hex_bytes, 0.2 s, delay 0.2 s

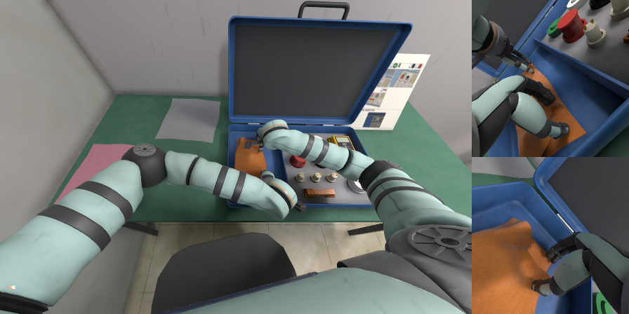R 113 524 392, 0 100 0, 0 0 100, 42, tips 13 12 105, 18 67 105, 3 66 105. L 117 523 204, 0 100 0, -6 0 -100, 42, tips 13 -12 105, 18 -67 106, 4 -67 105. Base. Head -12 49. Camera 1324, 3 85 53, 100 -3 0

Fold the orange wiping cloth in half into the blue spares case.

8038027D78008008007988008008008008008008008008007FD7FF7D480080080079A800800800800800800800800800800800800800800
